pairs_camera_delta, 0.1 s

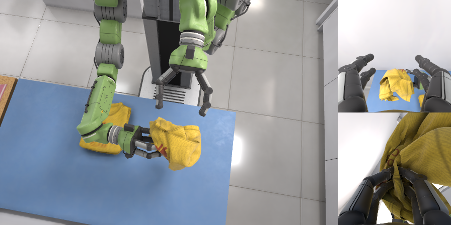R -12 107 791, 96 21 -18, 26 -55 79, 0, tips 18 -4 147, 18 8 147, -18 7 147, -18 -7 148. L 30 -14 632, -16 99 5, -98 -16 6, 91, tips 18 53 147, 18 -54 147, -18 -54 147, -18 54 147. Base. Camera 2000, -1 -30 -95

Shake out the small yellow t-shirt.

R: position x=+0 y=+0 z=+0 grip=+1 thumb thumb_x=+0 thumb_y=+24 thumb_z=-15 index index_x=+0 index_y=-36 index_z=-24 middle middle_x=+0 middle_y=-35 middle_z=-23 ring ring_x=+0 ring_y=+37 ring_z=-24 | L: position x=+0 y=+0 z=+0 rotation rx=+0.1 ry=+0.0 rz=+0.0 grip=-1 thumb thumb_x=+0 thumb_y=+0 thumb_z=+0 index index_x=+0 index_y=+1 index_z=+0 middle middle_x=+0 middle_y=+1 middle_z=+0 ring ring_x=+0 ring_y=-1 ring_z=+0 | base forward=+0 left=+0 turn_left=+0.0
